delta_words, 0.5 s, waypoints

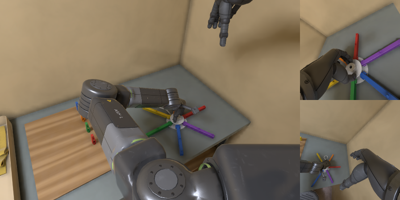R 204 236 537, 0 100 -1, -2 1 100, 96, tips 15 -12 123, 21 106 124, 4 106 125, -13 107 122, -28 104 102. L 160 700 618, 0 100 -1, -49 -1 -87, 42, tips 15 -19 124, 24 -76 125, 6 -75 125, -10 -40 66, -21 -39 60. Base. Camera 741, 3 69 72, 100 -4 0

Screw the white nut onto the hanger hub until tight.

R right 1 L right 1 up 1 away 3 ccw 63 open 1t500501500i500500500m500500500r500500500l501500500 B500500500
